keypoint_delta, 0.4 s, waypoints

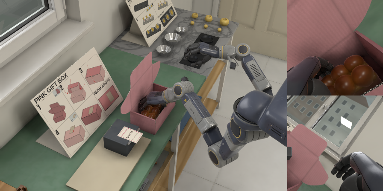R 215 1000 1356, -74 67 7, -66 -75 7, 36, tips 15 21 124, 21 72 125, 4 72 125, -12 73 122, -28 75 109. L 48 1169 1207, -12 99 7, 88 13 -46, 68, tips 15 -7 125, 21 -91 126, 4 -90 126, -12 -91 122, -27 -93 108. Camera 1212, 0 67 74, 100 0 0

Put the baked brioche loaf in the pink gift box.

R500500500497497501503504500t500500500m500500500r500500500l500500500 L500479500509502495492500504t500505499i500495500m500497499r500498500l499499500
